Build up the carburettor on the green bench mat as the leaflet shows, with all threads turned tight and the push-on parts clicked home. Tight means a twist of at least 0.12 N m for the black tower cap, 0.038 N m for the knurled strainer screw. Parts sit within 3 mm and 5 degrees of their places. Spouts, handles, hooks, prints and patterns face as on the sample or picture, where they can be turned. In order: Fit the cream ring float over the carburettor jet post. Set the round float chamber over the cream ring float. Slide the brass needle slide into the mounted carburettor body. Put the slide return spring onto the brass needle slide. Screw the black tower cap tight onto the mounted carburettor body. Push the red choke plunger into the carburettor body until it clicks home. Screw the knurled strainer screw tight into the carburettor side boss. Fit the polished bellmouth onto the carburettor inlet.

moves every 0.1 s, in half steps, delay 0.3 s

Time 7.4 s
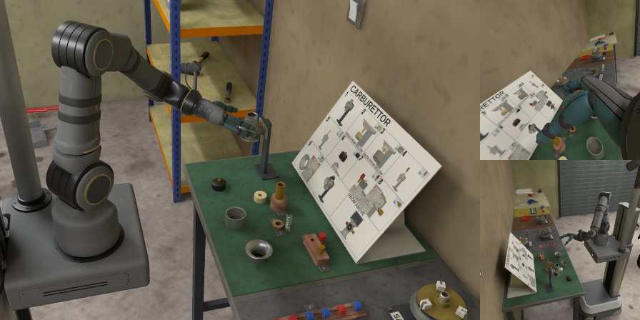C534 R510653519583541538541501409081t513490603i518589604m503590605e435591465

hold
hold
hold
R503498497
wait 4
Rm500498500
Ri498500500m500483498
Ri496500500m500460486
Ri495500500m501452466
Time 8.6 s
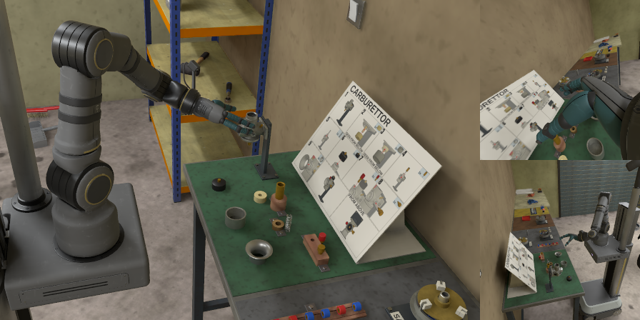C534 R510653520582541539543500410081t513490603i518589604m503590605e435592465

Rm502464461
Rm502484470
hold
Rm500499495
R503500497
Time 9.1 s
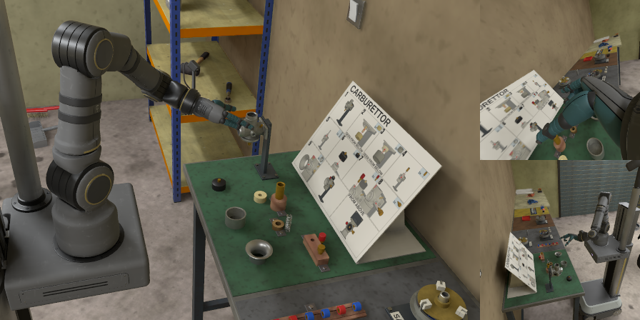C534 R510653520582541539543500410061t513490603i513588604m505538571e435592465

R504514499
R507532501
R511560508
R516584512t500501500i500499500
R519604515t500506501i500493501
R520618517t500512501i500488501
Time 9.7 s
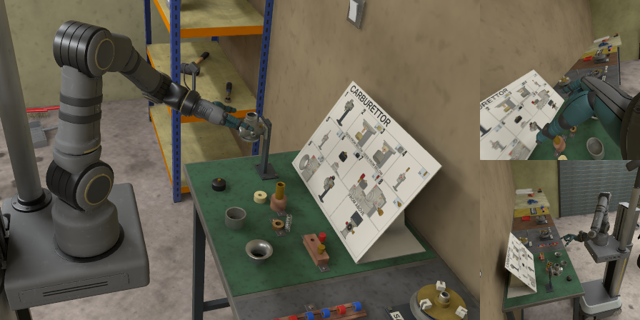C534 R510655520582541539543500410060t513489603i513587604m505536563e436592467

R521626518t500515501i500490500
R523628517t500513500
R523628517t500505500i500494499
R521628515t500506500i500498500
R519624512i500496500
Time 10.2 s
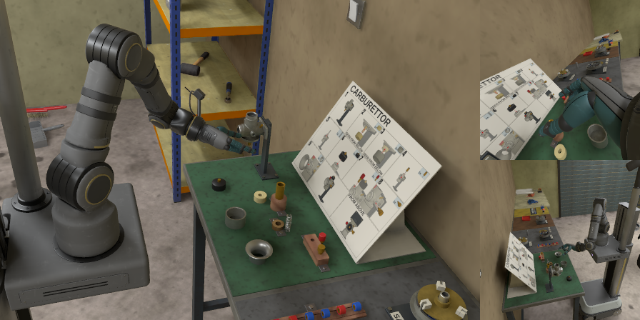C534 R514676523583541539543500410043t513500605i513575607m505536563e447599482

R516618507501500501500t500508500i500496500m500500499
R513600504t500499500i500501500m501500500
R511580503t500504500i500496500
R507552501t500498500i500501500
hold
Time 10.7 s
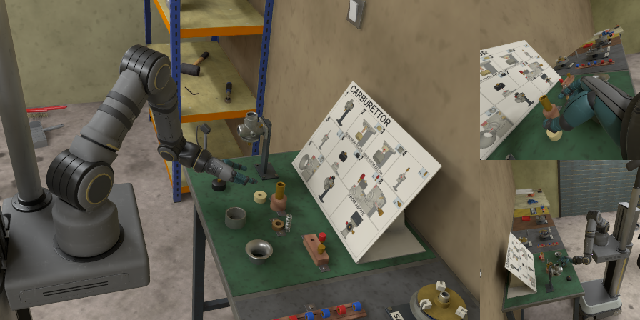C534 R518703526583541539543500410031t513510605i513569606m505536562e458616498

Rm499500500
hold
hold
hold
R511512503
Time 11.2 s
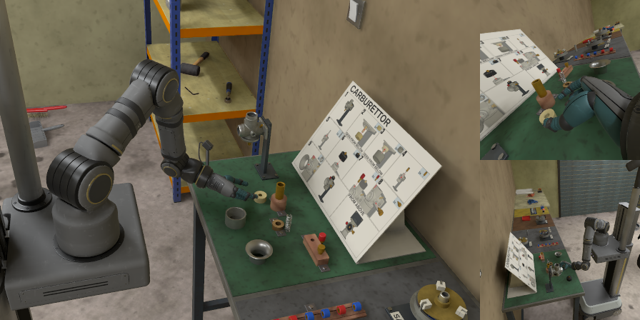C534 R519714527583541539543500410030t513510605i513569606m506536562e460625503

R523522508
R531534511
R531534514
R527530512501498499500
R523524511t500503500i500498500
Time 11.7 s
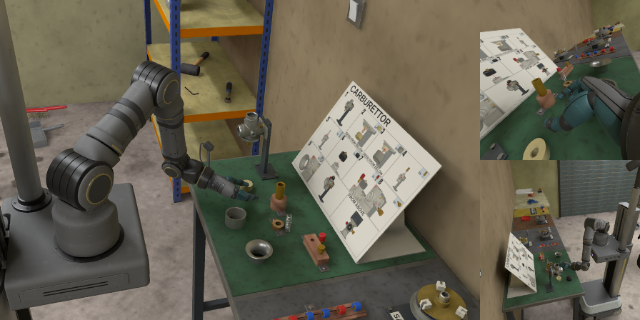C534 R520716527582541539543500410031t513509605i513569606m505536562e461627504

R517518505t500505500i500496500
R513512504500500500500
R507506501t500505500i500495500
Rt500504500i500495500
Rt500504500i500494500
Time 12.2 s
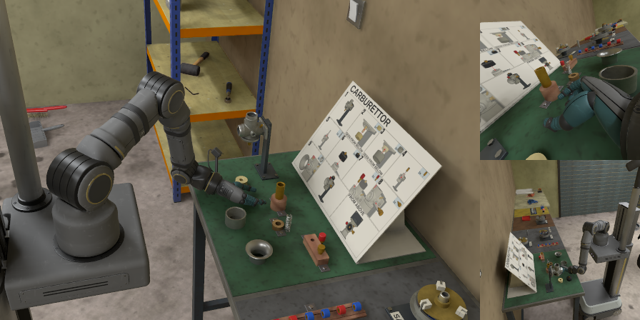C534 R526722530583540540543500410028t513511605i513568606m505536562e463634506

Rt500504500i500494500
Rt500504500i500494500
Rt500504500i500493500
R501490499t500504500i500493500
R500482497t499505500i500493500
